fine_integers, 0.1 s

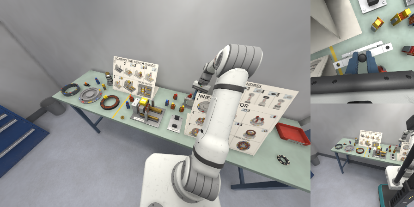R 564 -105 115, -30 19 -94, 52 85 1, 17. Base. Head 4 49. Camera 2 156 684, 65 5 -76, 8 -100 0
56385,-10505,11460,-7557,-26895,-1519,1714,0,0,0,780,8610

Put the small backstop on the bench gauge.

56559,-10001,15134,-7911,-26802,-1582,0,0,0,3,755,8614
